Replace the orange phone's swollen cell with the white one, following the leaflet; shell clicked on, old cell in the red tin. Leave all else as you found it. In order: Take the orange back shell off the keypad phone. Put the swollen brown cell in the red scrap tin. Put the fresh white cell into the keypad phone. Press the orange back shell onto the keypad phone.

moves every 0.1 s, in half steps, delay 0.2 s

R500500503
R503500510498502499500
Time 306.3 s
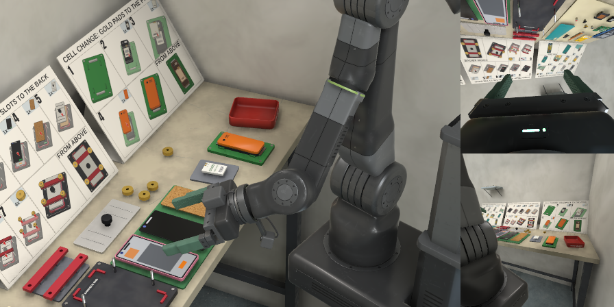C538 R466738503409540508492502400110e555644543

R505504519495508496493
R509510540488516493500
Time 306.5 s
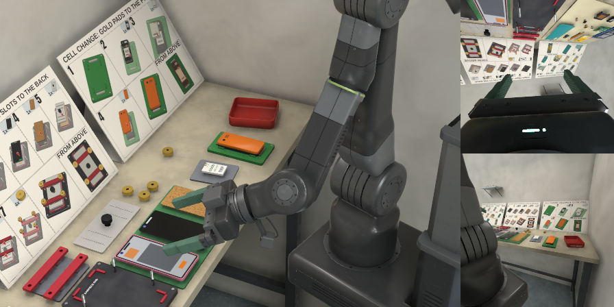C538 R466738504409540508492503400110e555644543

R515516565482526488485
R521522596474538484500
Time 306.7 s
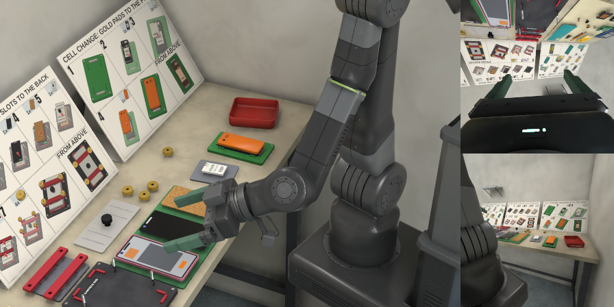C538 R467739506410542511488500401104e556644543

R527528616468548482492
R530530629464558481500
